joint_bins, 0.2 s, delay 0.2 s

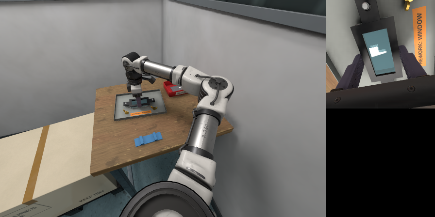R joints 28 101 -89 92 -79 90 -42, 759 176 29, 0 0 -100, -96 -27 0, 61. Torso joints 572. Base. Head 4 45. Camera 251 6 486, 70 5 -71, 7 -100 0

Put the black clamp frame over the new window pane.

128 128 128 128 128 128 128 176 128 128 128 128 128 128
